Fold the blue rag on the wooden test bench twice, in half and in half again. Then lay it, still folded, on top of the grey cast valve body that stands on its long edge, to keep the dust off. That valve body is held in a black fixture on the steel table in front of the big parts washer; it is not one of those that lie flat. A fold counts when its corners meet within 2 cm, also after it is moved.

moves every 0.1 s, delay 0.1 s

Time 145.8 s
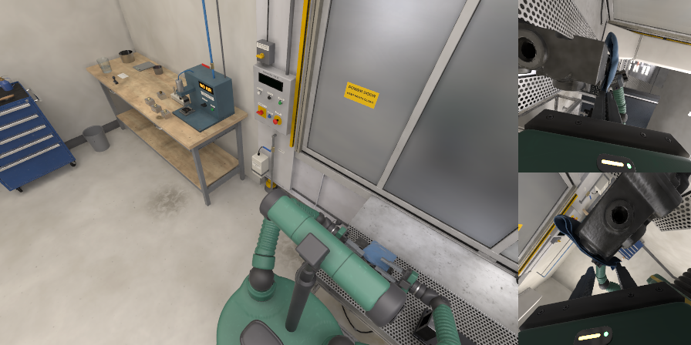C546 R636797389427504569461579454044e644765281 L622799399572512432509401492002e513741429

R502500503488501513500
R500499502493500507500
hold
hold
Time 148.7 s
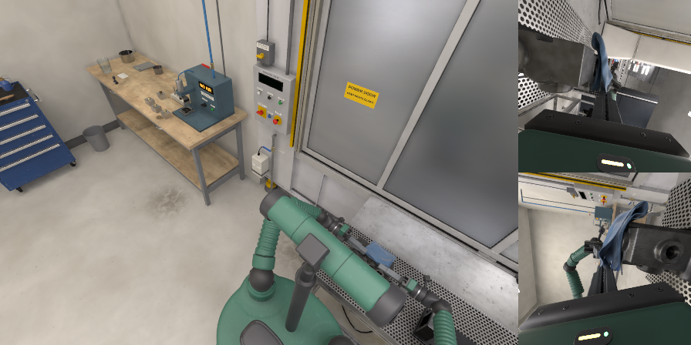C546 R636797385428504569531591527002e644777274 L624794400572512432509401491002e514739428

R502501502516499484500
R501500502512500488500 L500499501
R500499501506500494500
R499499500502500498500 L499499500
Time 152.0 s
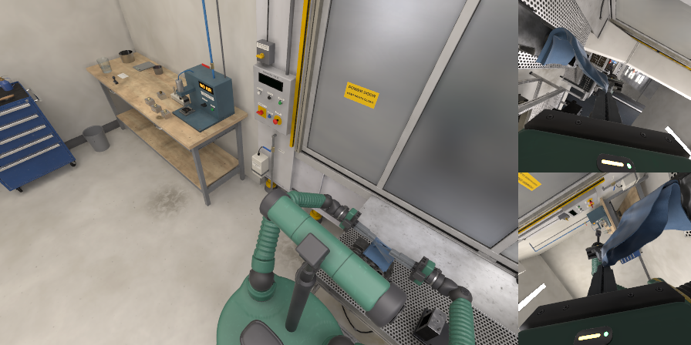C546 R637763386427503568485597479002e640752276 L625764401572512432526404510002e511723416

R501494503489501510500 L501496502489498511500
R504492506482501517500 L503494505483497517500
R507490510478501522500 L506492509478496521500
R511489514475501525500 L510492512475495524500
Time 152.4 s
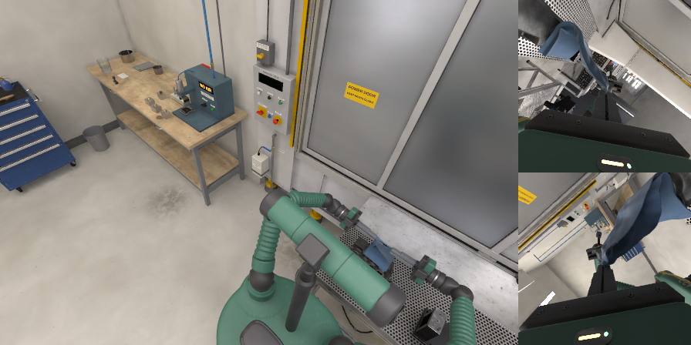C546 R638761387427504569472589465002e640749279 L626763402572512432539411525002e513723416

R514490516474501526500 L513493514474495526500
R516491518473502527500 L514494515473495527500
R516492518473502526500 L514495516473495526500
R514494517475502524500 L512495514475495524500
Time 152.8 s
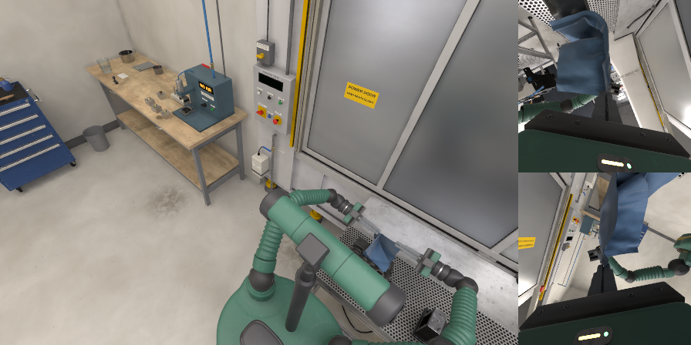C546 R645758394427504568444554437002e640747291 L632760408572513431563447556002e519726416

R512496515478502522500 L510496512478495522500
R509498511483501517500 L507497509483496517500
R506498507488501512500 L504498506488497512500
R502498503494501507500 L502498503
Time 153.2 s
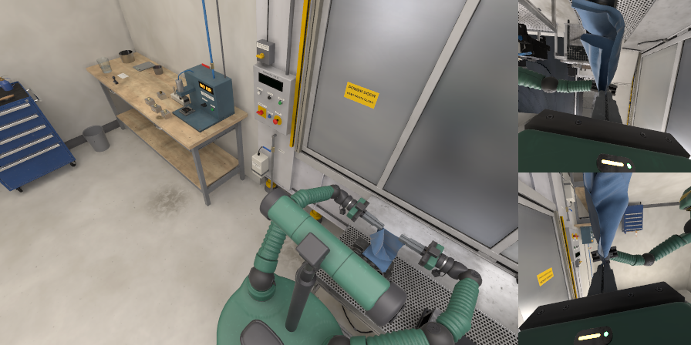C546 R650757400427504568433512427002e641749302 L637760413572513432569489571002e524730417

L499498501498499502500
hold
hold
hold
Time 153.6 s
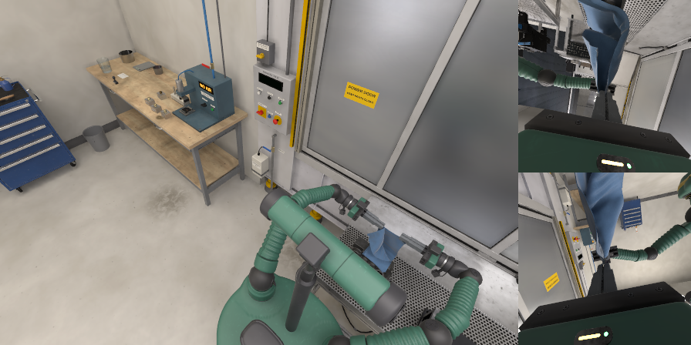C546 R651757401427503568432503427002e641750304 L638759414572513432569497573002e525730417

hold
L498499500
L498499500
hold
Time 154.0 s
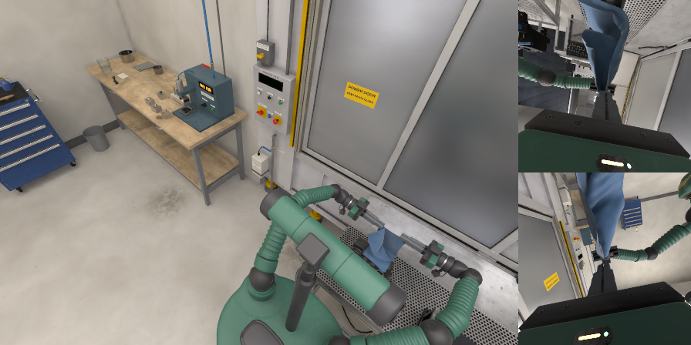C546 R651757401427503569432503427002e641749303 L638759414572513432569497573002e525730417

hold
hold
hold
hold
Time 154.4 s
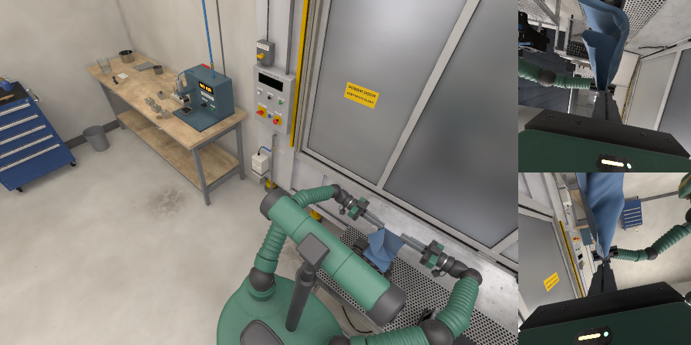C546 R651757401427503569431504427002e641749303 L638760414572513432569497573002e525730418

hold
hold
hold
R497500498505500494500 L497500499505502494500
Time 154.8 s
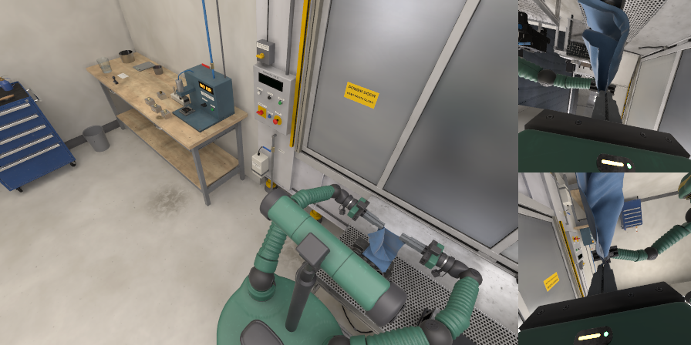C546 R651757401427503569431504427002e641749303 L638760414572513432569496573002e525730418

R495503496511499488500 L495503498511503488500
R492505493517499482500 L493505496517503483500
R489507490522499479500e501503481 L491506493522503479500
R486506487524499476500e502504476 L488506489524504477500
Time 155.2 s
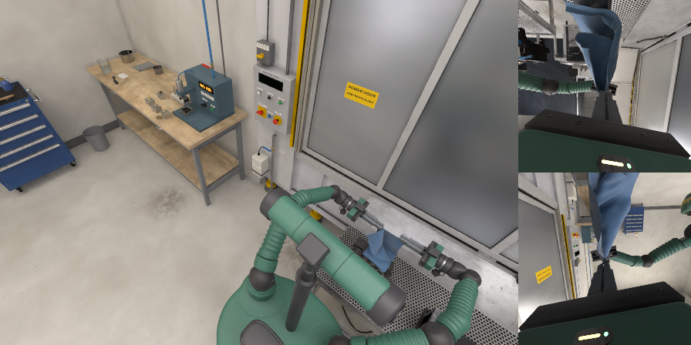C546 R650758400427504569434524429002e641749300 L637761413572512432569476568002e524731418

R485507485525499475500e501504476 L486505488525505476500
R484507485524498475500e500504477 L486504488525505476500
R484507485523498476500e499504478 L486505488524504477500
R486505487521499478500 L487503489521504479500
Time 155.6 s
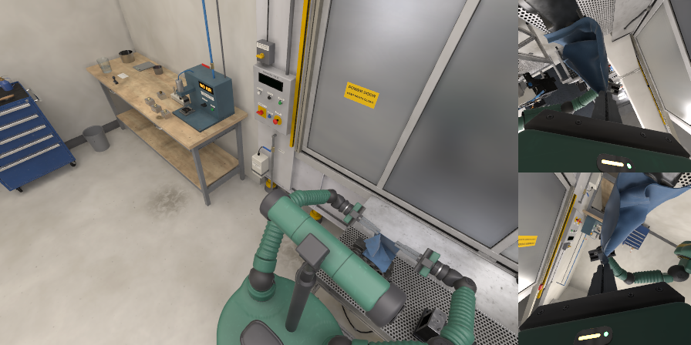C546 R645762394428503569451568445002e641750289 L632764408572513432556432548002e519728418

R488504489519499481500 L488502490519504481500
R491502492514499486500 L491501493514503486500
R494501495509499491500 L494501496509502491500
R496500497 L497500499
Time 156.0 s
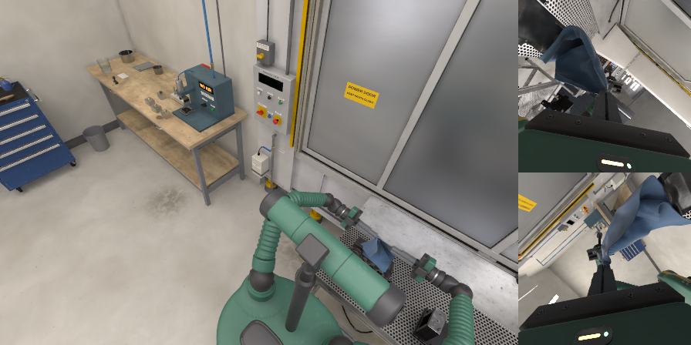C546 R640764389428503569473591468002e641752281 L628766404572512432537410523002e514726418

hold
hold
hold
L498498500500500499500
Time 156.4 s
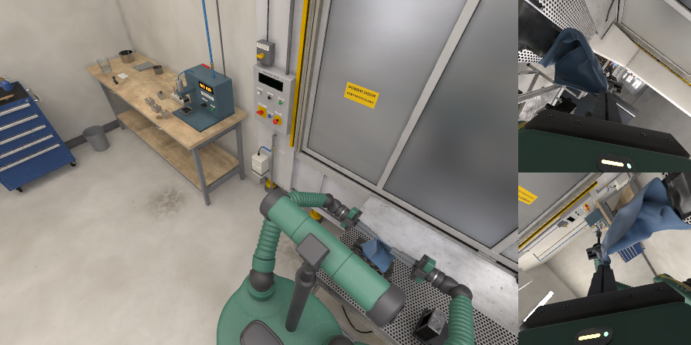C546 R640765389428504569476593471002e641752280 L628766404572512432534408520002e514726418

hold
hold
hold
hold
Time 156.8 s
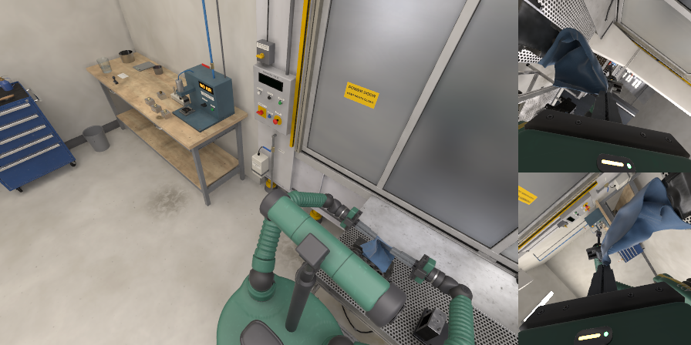C546 R640765389427504569476593470002e641752280 L628766404572512432534408520002e514726418

hold
hold
hold
hold
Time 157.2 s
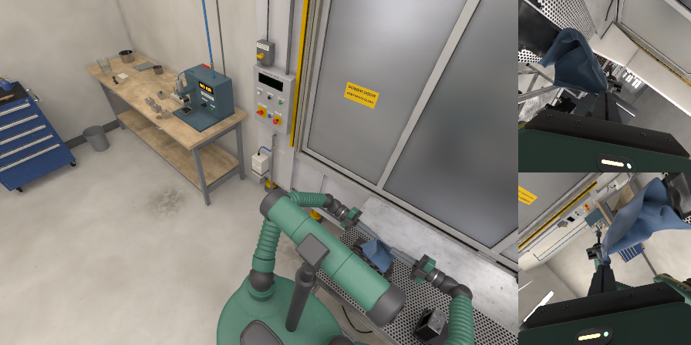C546 R640765389427504569476593470002e641752280 L628766404572512432534408520002e514726418

hold
hold
R494503499505505499500 L499498501498500502500
R490507498509510499500 L500498502496499504500
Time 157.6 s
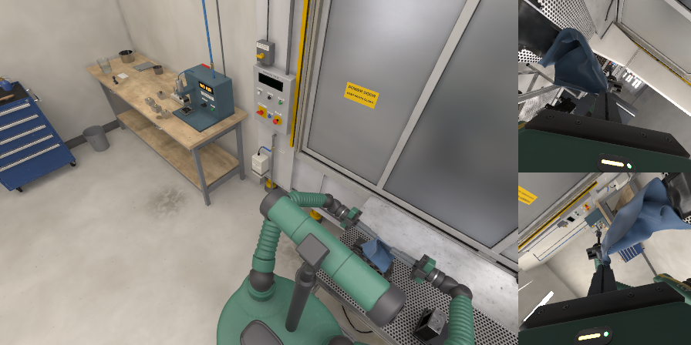C546 R640765389427504569476593470002e641752280 L628766404572512432534408520002e514726418

R486510497511514499500 L501497502495499506500
R484512497513516498500 L501497502494499506500
R483513499513517497500 L501497503494499505500
R483512501513517497500 L501497503495499505500
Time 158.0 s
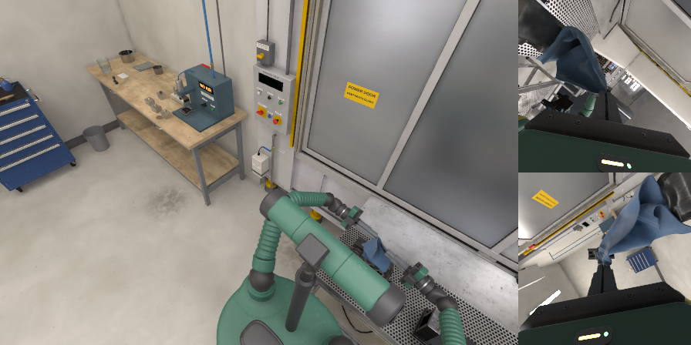C546 R635769388441493581474596490002e638758266 L629766405572513432541412526002e515727418

R485510502511516496500 L501498502496499504500
R489507501509514496500 L500498501497499503500
R493503501506508497500 L499498501498499502500
hold
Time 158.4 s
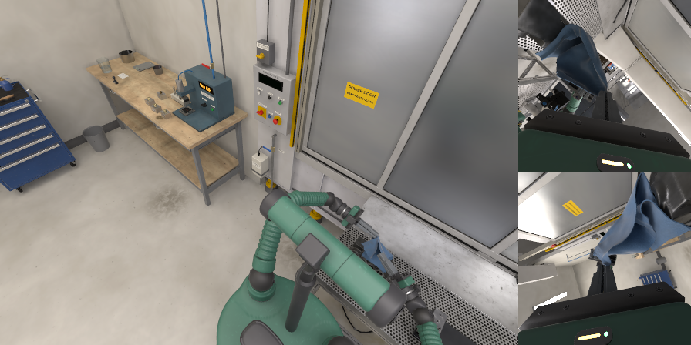C546 R630774388461481590478597511002e635774253 L630765406572512432545417533002e516727418

R498499500 L499499502
hold
hold
hold
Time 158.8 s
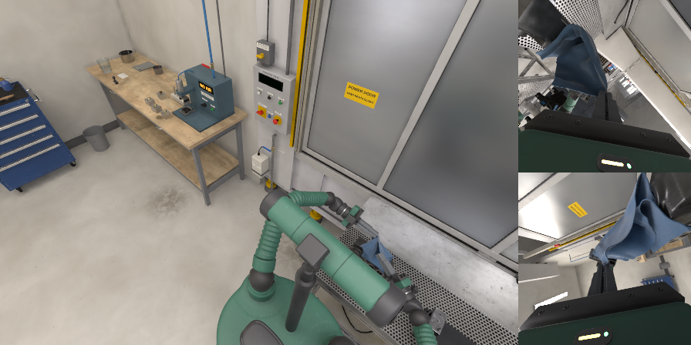C546 R629774389462479590480597514002e634777252 L630765406572513432546418533002e516727418

L498498500
hold
hold
hold
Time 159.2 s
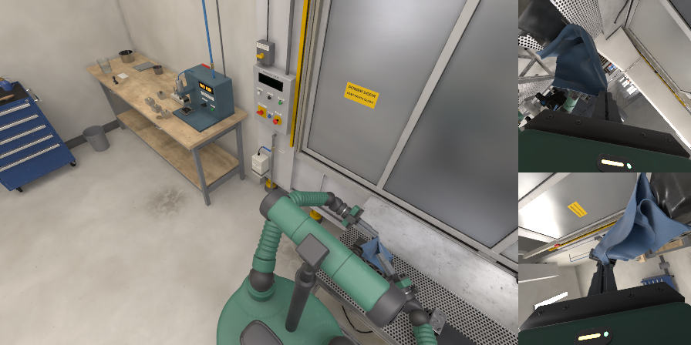C546 R629774389462479590480597514002e634777252 L630765406572513432546418533002e516727418

hold
R499499499500500500539
hold
R498498497500501500500
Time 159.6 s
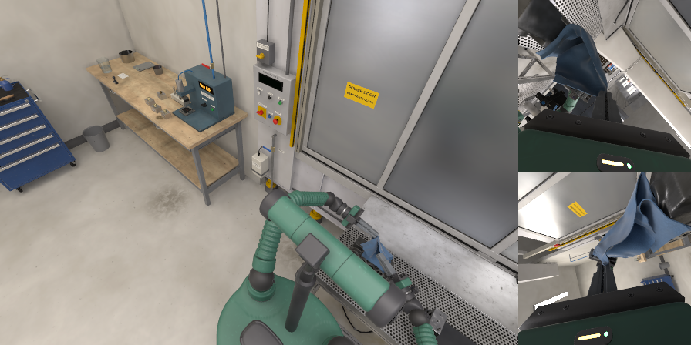C546 R629774388462479590479597514005e634776252 L630765406572513432546418533002e516727418

R498497493501504499500
R498497488503507497500
R496497483505510496500
R493498480505511496500
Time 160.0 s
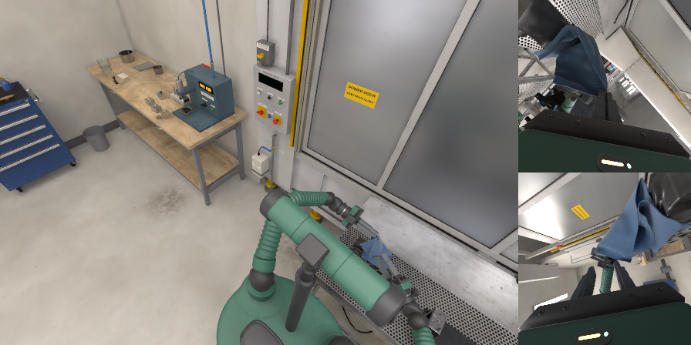C546 R629774386467478592482597517041e631779248 L630765406572513432546418533002e516727418

R488501480505512497500
R485504483505513497500
R484505488506512496500
R485506493505510496500
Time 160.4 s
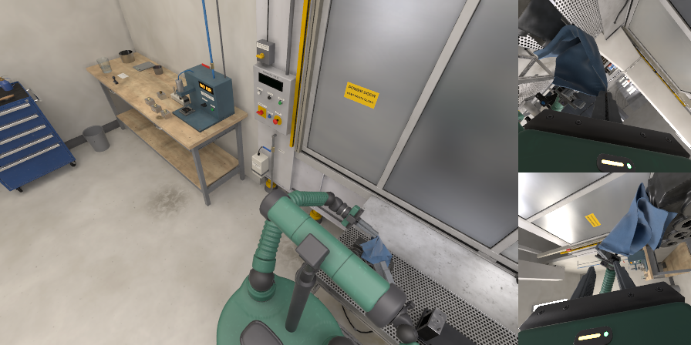C546 R626775378483472594490596527041e619793237 L630765406572513432546418533002e516727418

R490503497503506497500
hold
R499499500
hold
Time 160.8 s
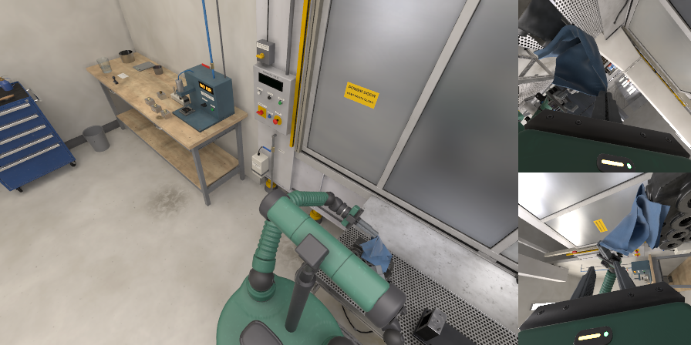C546 R622777375491467594497594533041e611805235 L630765406572513432546418533002e516727418

hold
hold
hold
hold
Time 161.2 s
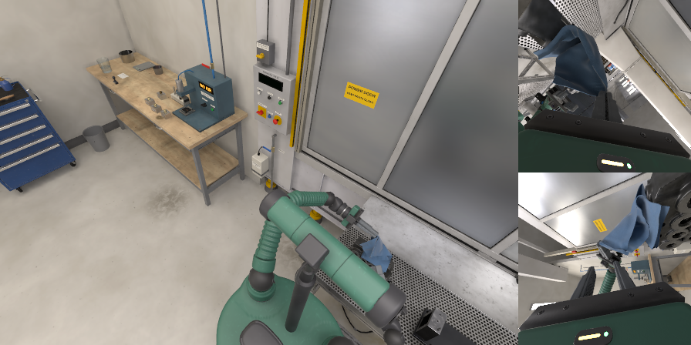C546 R622777375491467594497594533041e612805235 L630765406572513432546418533002e516727418

Re505489499
R498499500e509478498
Re510475498
Re510475499
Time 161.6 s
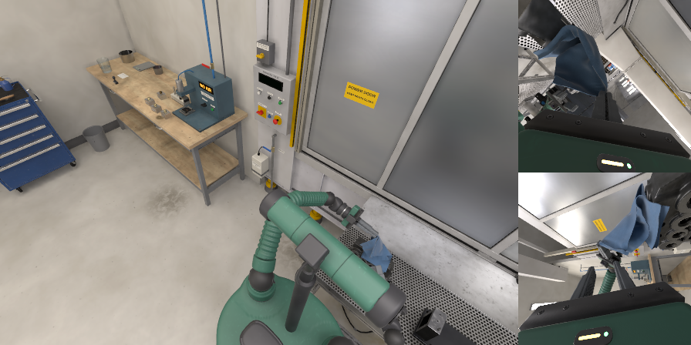C546 R622777375491467594497595532041e613800235 L630765406572513432546418533002e516727418

Re511471501
Re512466502
Re513463505
Re514458508 Le502501500
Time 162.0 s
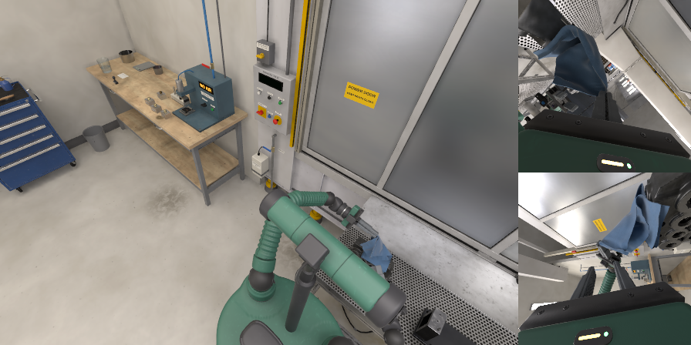C546 R622777375491467594497595532041e618787235 L630765406572513432546418533002e516727418

Re514454512
Re514450517
Re513449522
Re512450528
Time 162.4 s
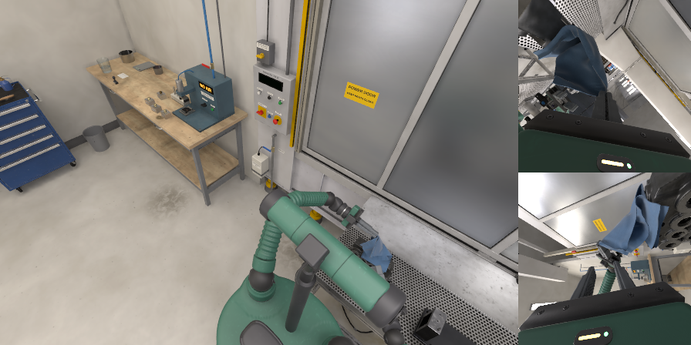C546 R622777375491468594497595532041e623768240 L630765406572513432546418533002e516727418

Re510452532
Re509455537
Re507459540
R496504506502501502512e514485534
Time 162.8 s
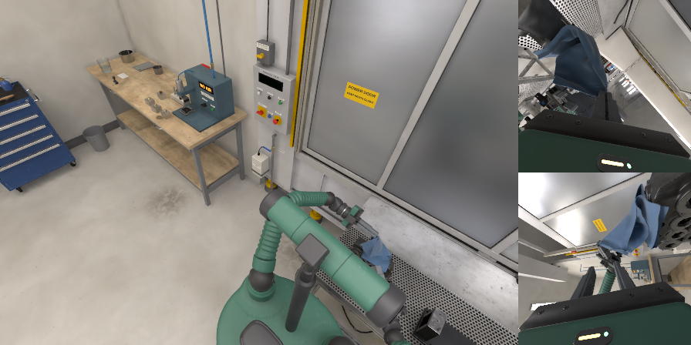C546 R622777375491468594497595532041e627747253 L630765406572513432546418533002e516727418

R491514515506501506500e529528524
R486521522510503509500
R484523526513507510500
R484521527514512509500
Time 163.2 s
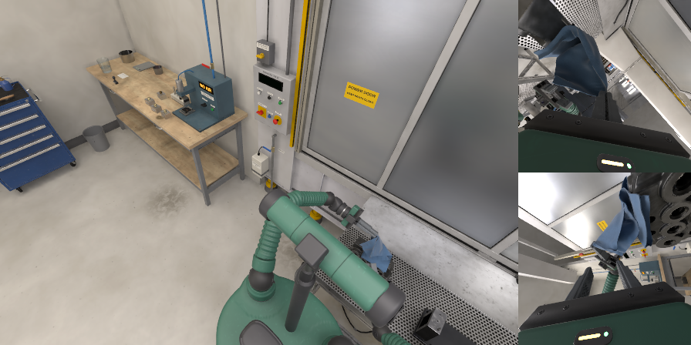C546 R618784382498457590490590542053e637755265 L630765406572513432546418533002e516727418

R485518527514518508500
R488513525514521507500
R492508522513523506500
R497502519511523505500
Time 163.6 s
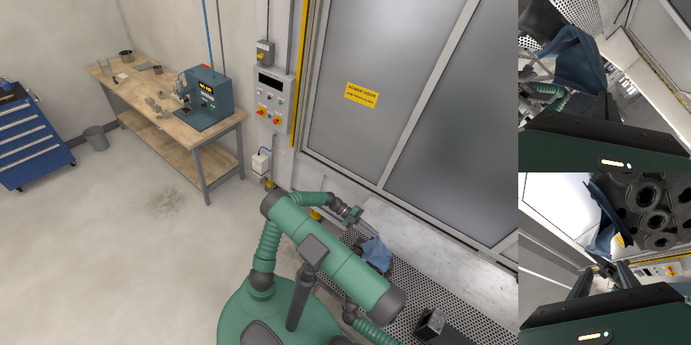C546 R613791393526440576494577563053e643798283 L630765406572513432546418533002e516727418

R502497517508522505500
R508493515505518505500
R513490515503512504500
R515489514502506502500
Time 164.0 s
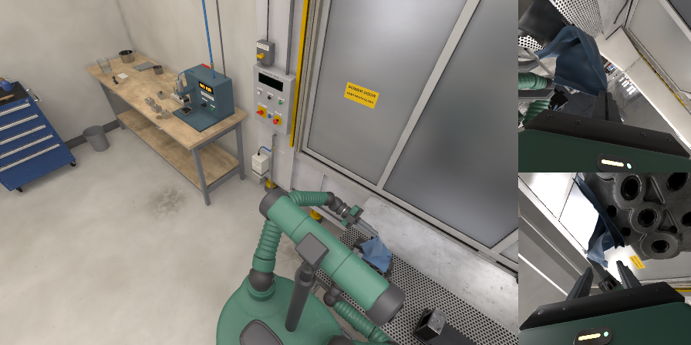C546 R615790401550436558508571570053e632822302 L629765406572513432546418533002e516727418

R514489511e504493510
R511491508e508487508
R507493505
R504495503
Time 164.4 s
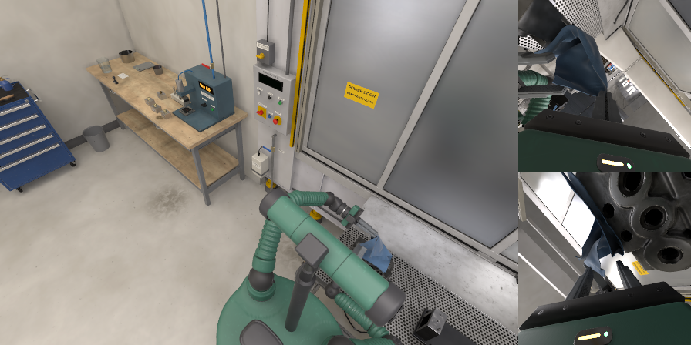C546 R620787406553436556509570571053e632822307 L630765406572513432546418533002e516727418

hold
R500497499
hold
hold
